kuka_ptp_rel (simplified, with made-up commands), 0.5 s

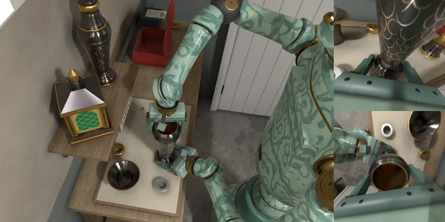R joints 117 2 -130 84 139 -67 161, 476 -16 1012, 0 0 -100, 98 21 0, 100. L joints 30 20 -74 93 -18 -51 -92, 473 -15 834, 81 -40 -44, -44 -90 1, 81. Torso joints 383. Base. Camera 397 535 1816, 9 -61 -78, -98 -17 2

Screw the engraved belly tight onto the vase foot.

R: PTP_REL {A1 6.44, A2 -6.15, A3 -10.00, A4 0.31, A5 11.47, A6 8.98, A7 7.80}
R: GRIP(94.6)
L: PTP_REL {A1 -0.01, A2 0.07, A3 0.02, A4 0.26, A5 0.13, A6 -0.18, A7 -0.09}
L: GRIP(69.6)
